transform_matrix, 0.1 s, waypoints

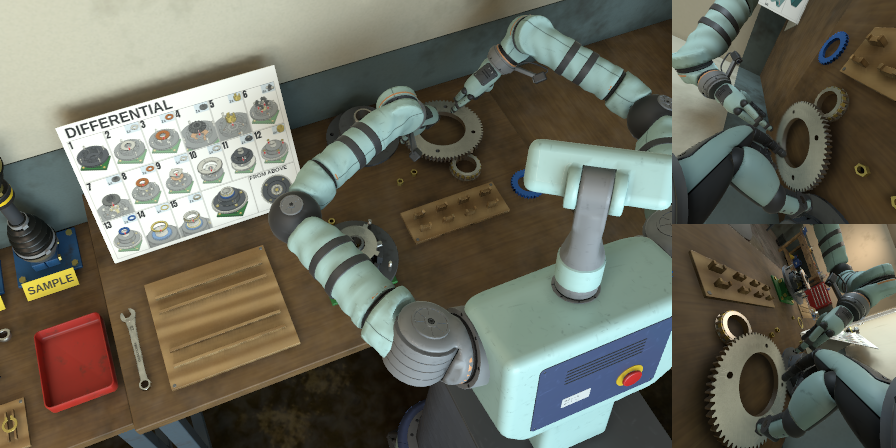R 642 -142 85, 29 11 -95, -26 97 3, 36, tips 13 6 105, 13 72 105, 5 36 62. L 604 -5 88, 30 9 -95, -25 97 1, 36, tips 13 -6 105, 13 -72 105, 6 -36 62. Base. Camera -170 473 1180, 49 -18 -85, -37 -93 -1
right matrix: -0.922 -0.258 0.290 0.642 -0.237 0.966 0.105 -0.142 -0.307 0.028 -0.951 0.085; gripper: 0.036; thumb: 0.013 0.006 0.105; index: 0.013 0.072 0.105; middle: 0.005 0.036 0.062
left matrix: -0.922 -0.250 0.296 0.604 -0.235 0.968 0.086 -0.005 -0.308 0.010 -0.951 0.088; gripper: 0.036; thumb: 0.013 -0.006 0.105; index: 0.013 -0.072 0.105; middle: 0.006 -0.036 0.062
base: 0.000 0.000 0.000

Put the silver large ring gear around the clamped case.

right matrix: -0.877 -0.408 0.254 0.666 -0.379 0.912 0.157 -0.156 -0.296 0.041 -0.954 0.065; index: 0.013 0.073 0.105; middle: 0.005 0.037 0.062
left matrix: -0.877 -0.405 0.260 0.606 -0.379 0.914 0.143 -0.025 -0.296 0.027 -0.955 0.069; thumb: 0.013 -0.005 0.105; index: 0.013 -0.073 0.105; middle: 0.005 -0.037 0.062
